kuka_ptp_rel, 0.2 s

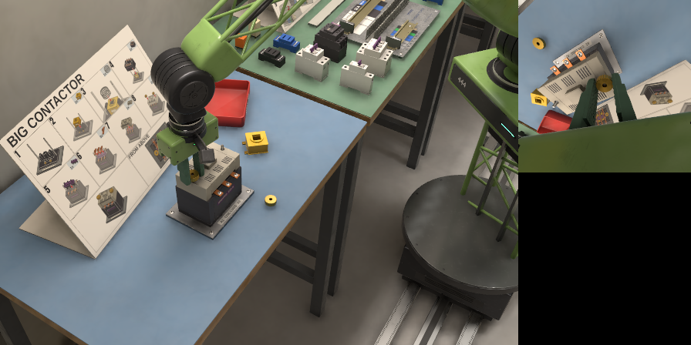R joints -10 46 78 0 55 -105, 982 160 127, 0 0 -100, 91 42 0, 24. Torso joints 629. Base. Camera 1154 1017 1024, -24 -66 -71, -94 34 1

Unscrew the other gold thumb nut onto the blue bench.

PTP_REL {A1 -0.01, A2 0.00, A3 -0.01, A4 -0.05, A5 0.02, A6 -17.36}
GRIP(15.6)
